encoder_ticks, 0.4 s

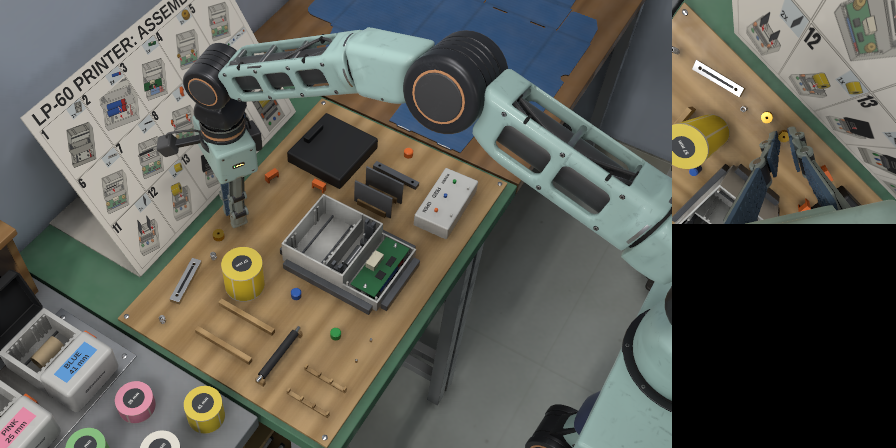R joints 7 70 15 49 -16 63 -53, 704 -3 30, 0 1 -100, 86 -51 0, 17. Torso joints 400. Base. Camera 120 628 1093, 32 -52 -79, -85 -53 0
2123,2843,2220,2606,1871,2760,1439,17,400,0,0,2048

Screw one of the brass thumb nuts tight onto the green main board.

2157,2698,2248,2803,1857,2715,1359,12,400,0,0,2048
